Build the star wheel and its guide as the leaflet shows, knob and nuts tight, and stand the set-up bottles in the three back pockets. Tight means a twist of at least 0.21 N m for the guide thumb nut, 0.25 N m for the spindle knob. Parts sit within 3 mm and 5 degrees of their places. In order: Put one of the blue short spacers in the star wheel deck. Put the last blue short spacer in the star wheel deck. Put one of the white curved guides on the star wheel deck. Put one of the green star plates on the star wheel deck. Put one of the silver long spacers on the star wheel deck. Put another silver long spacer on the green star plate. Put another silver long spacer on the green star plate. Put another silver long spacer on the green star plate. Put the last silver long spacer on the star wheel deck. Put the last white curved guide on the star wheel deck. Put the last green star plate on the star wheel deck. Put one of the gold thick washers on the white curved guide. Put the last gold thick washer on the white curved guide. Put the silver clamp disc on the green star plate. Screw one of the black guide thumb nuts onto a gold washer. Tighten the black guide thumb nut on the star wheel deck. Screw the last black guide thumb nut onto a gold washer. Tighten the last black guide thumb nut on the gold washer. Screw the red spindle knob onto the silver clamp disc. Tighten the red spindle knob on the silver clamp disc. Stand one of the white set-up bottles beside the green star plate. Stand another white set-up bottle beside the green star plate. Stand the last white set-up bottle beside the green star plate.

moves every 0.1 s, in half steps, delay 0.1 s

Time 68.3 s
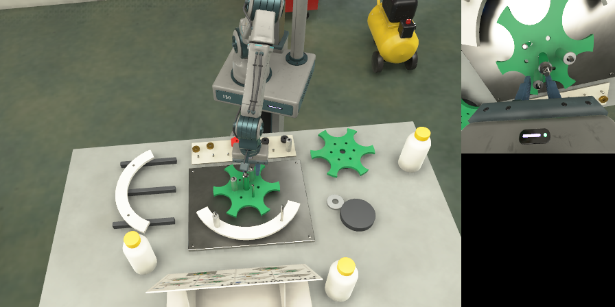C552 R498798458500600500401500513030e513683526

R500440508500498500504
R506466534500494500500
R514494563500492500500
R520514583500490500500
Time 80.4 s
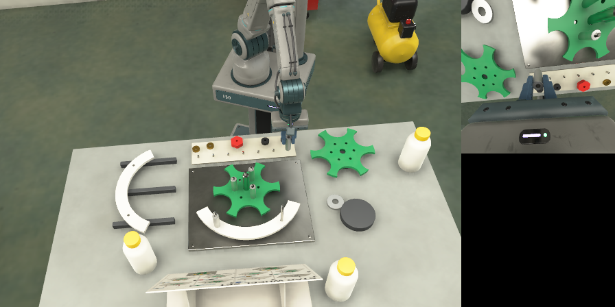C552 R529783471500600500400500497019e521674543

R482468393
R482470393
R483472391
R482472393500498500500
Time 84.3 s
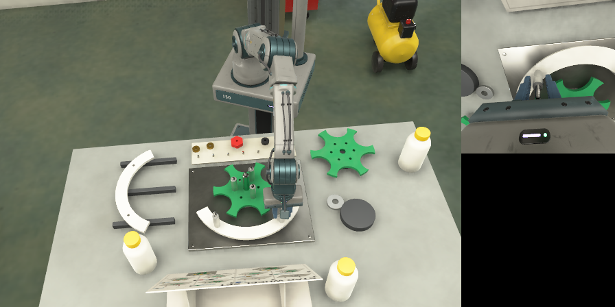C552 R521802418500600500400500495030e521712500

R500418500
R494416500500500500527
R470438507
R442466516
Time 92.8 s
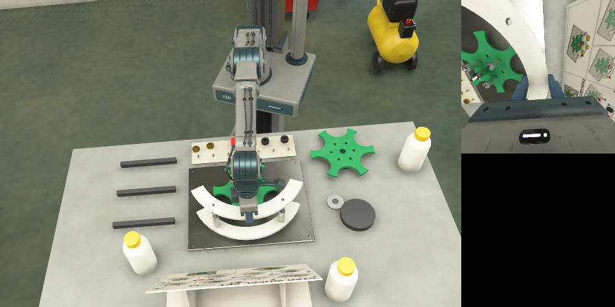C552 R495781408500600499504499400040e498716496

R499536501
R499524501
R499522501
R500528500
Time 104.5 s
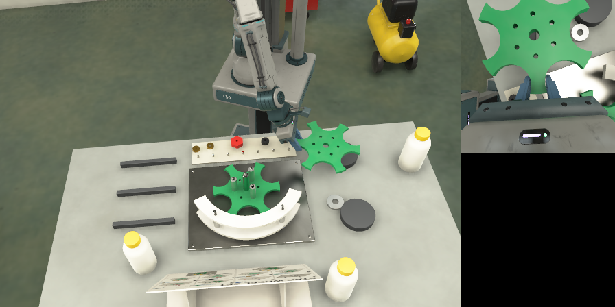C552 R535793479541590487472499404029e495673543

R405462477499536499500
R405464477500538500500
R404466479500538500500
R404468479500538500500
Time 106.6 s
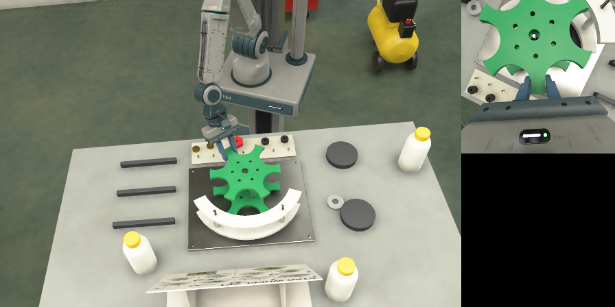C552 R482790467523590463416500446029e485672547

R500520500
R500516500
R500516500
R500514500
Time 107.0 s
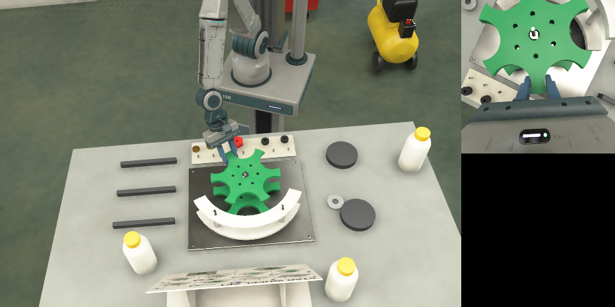C552 R482795467523590463416499446029e482674544

R500510500
hold
hold
hold
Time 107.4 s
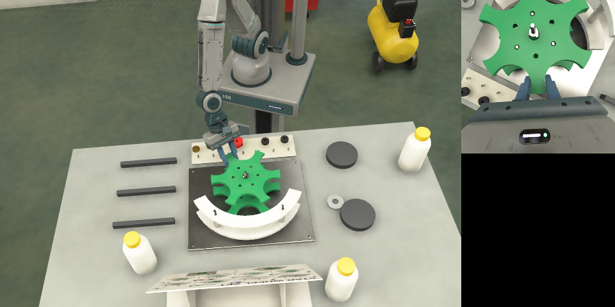C552 R482797467523590462416499446029e480675542

R500502500500500500515
R500502500500500500511
hold
hold
hold
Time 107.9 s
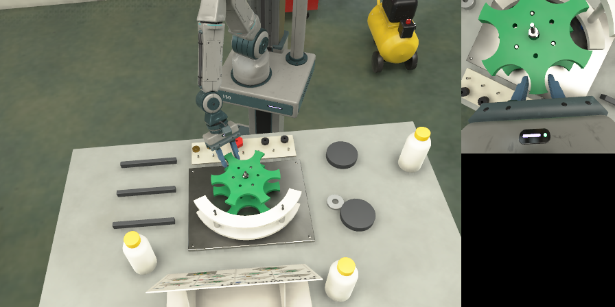C552 R482797467523590462416499446040e480676542

hold
R500472500
R497448503501502501505
R485452516506506503500
R468478530511510505500
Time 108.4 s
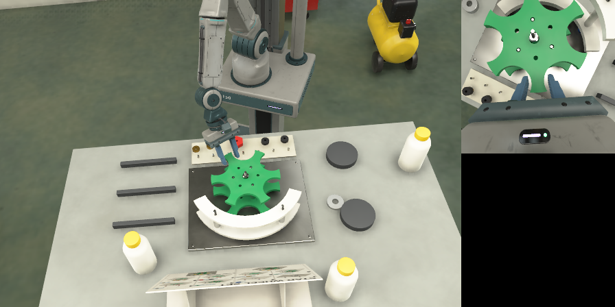C552 R482792467523590463416499447044e484673546

R446512547519516510497
R432538565524520512500
R425552572527524512500
R422556572527524512500e497514469
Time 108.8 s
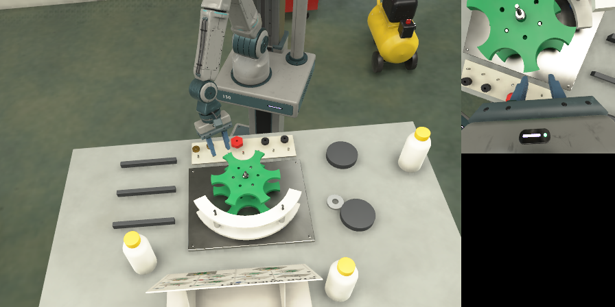C552 R469794479512596474409500458042e486672547

R426560573527524510500e494520458
R429560570527522510500
R437554562524520507500
R448546550520516505500
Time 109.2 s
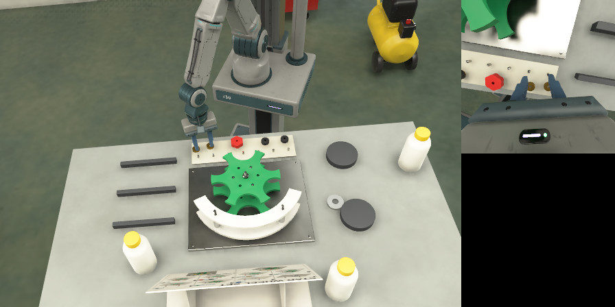C552 R455805492503599490404500472042e484676540

R468532533513510504500
R485520516506504503500
R496508504501502501500
hold
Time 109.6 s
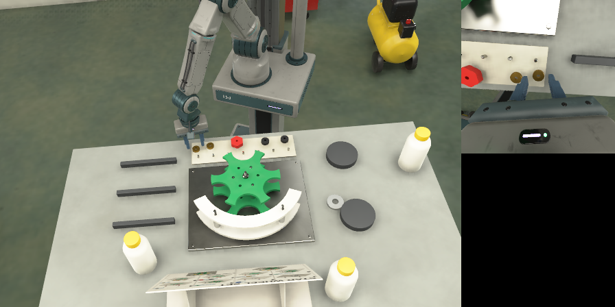C552 R448813499500600499402500480042e481680534

hold
hold
hold
R500516500
R500530500
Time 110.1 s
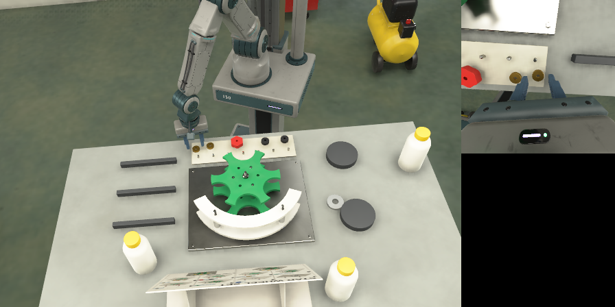C552 R448813499500600499402500480042e481680533

R500528500
R501518501
R501508501
hold
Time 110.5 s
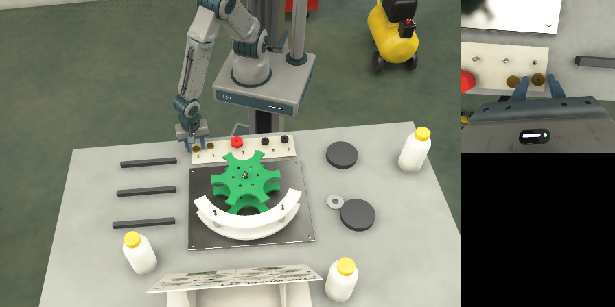C552 R448818499500600499402500480042e479683530

hold
R500500500500500500460
R500500500500500500460
R500500500500500500463
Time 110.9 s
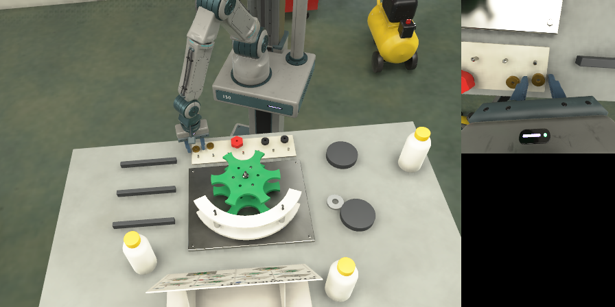C552 R448818499500600499402500480027e479683530

hold
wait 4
R500472500
R500444497
R505426477500502500500
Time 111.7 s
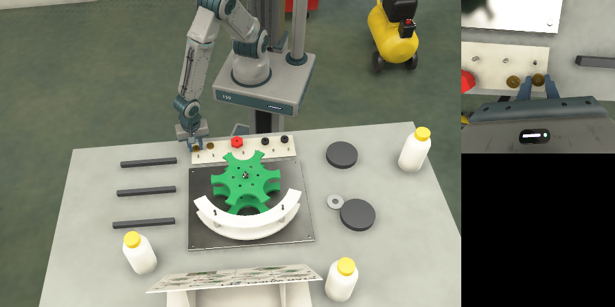C552 R448816499500600499402500481027e480682531

R512422453
R517430430501504501500
R520442419501504501500
R521454409500504500500
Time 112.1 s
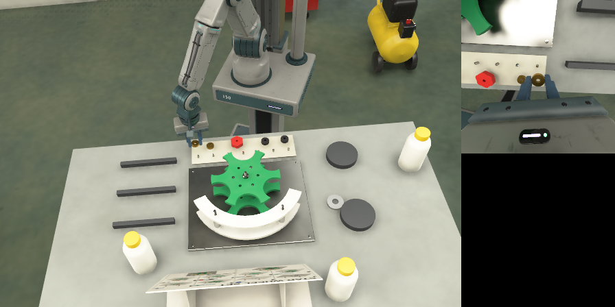C552 R451799488499600500401499483027e489677536

R523460405499504499500
R524464403500504500500
R524468403500506500500
R524470403
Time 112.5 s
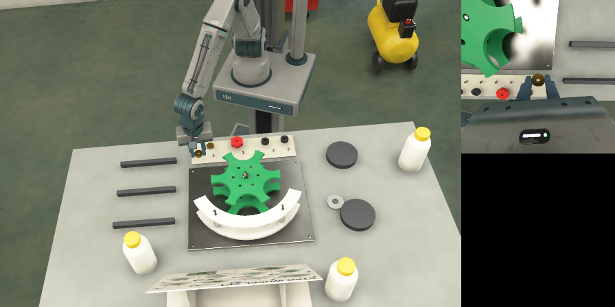C552 R455791471499600500401499485027e491679531

R524472403499504499500e516532452
R525472402499506499500e516536449
R525474402500506500500
R523476402499504501500
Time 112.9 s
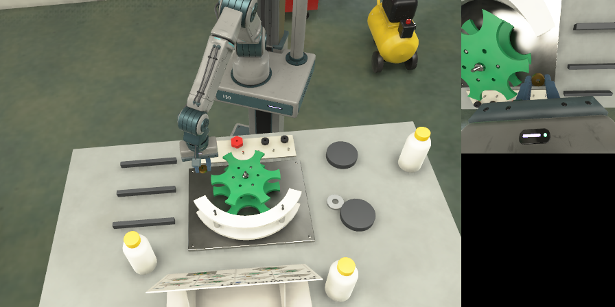C552 R461784447500600500400500490027e495688518

R525478402499504501500
R525480402499506499500
R524484403
R517492419500504500500
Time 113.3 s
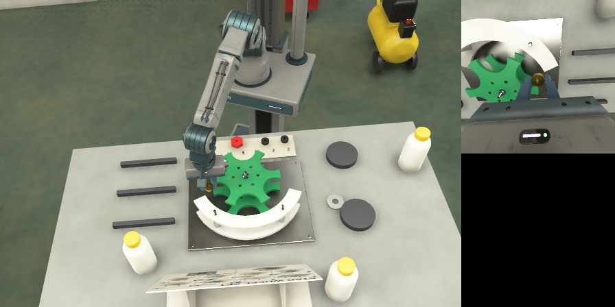C552 R467780426500600500400500494027e494702505

R513500440499504501500
R508506466
R504508484
hold
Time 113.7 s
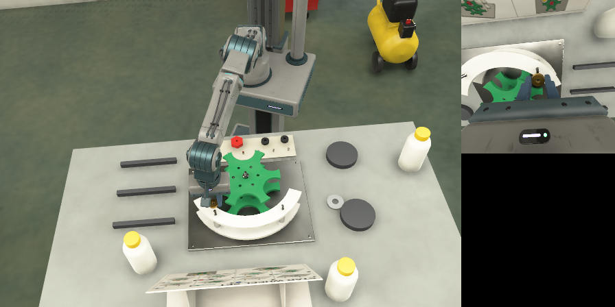C552 R469780415499600500400499496027e494710499

hold
hold
hold
hold
R500520500
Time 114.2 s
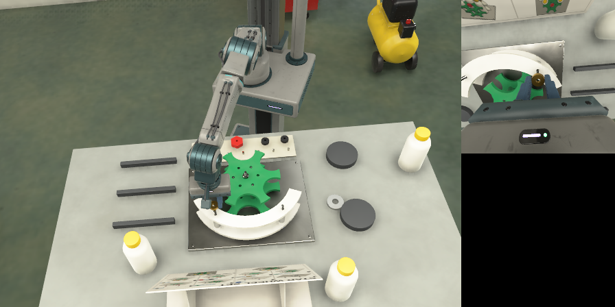C552 R470780415500600500400500496027e494710499

R499538501
R500538500
R500526500
R500524500
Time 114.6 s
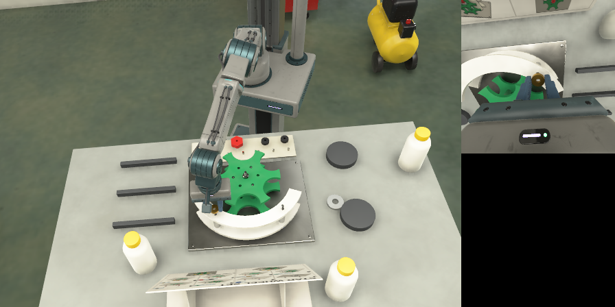C552 R469786415500600500400500496027e494712499

R499526501
R500522500
R500514500
R500508500
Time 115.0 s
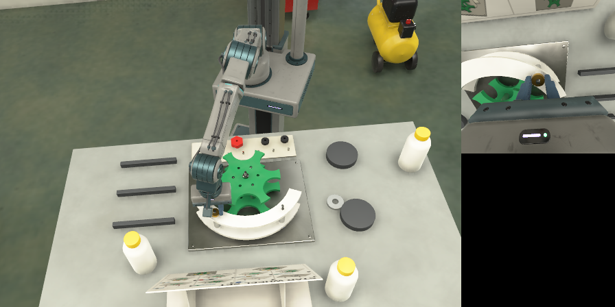C552 R470792415500600500400500496027e494713498

hold
hold
R499500501500500500514
R499500501500500500511
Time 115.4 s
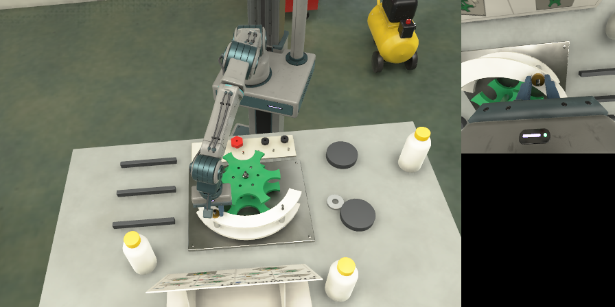C552 R470792415500600499400500496027e494713498

hold
hold
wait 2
R501480501
R500462508500500500504
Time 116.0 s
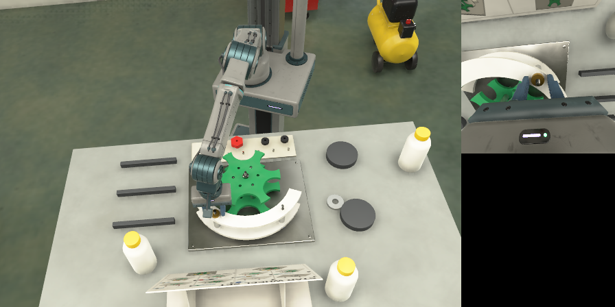C552 R469792415500600500400500496038e494713498

R496464538
R493478571
R491490592
R490500602
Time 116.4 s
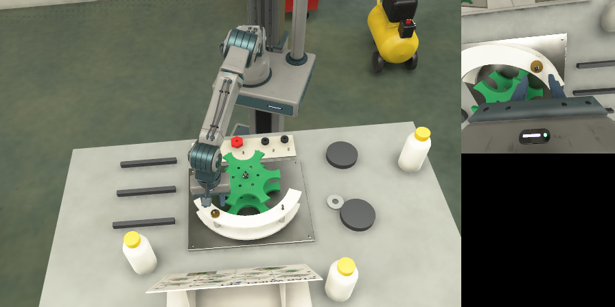C552 R469786423500600499400500495042e495703504

R490506605500502500500e514434563
R490508605
R493510605
R490510605
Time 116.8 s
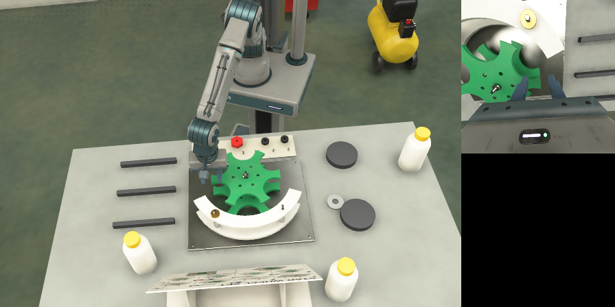C552 R466787447499600499400499496042e497686521

R489512603
R492516603
R492520603503502500500
R490522602
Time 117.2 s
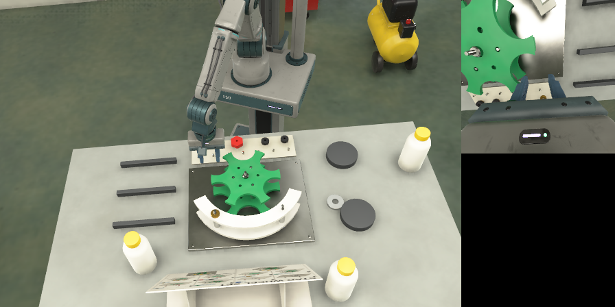C552 R464791470499600499400499496042e496677534

R490528599
R490536596
R491548589
R491558581500502500500
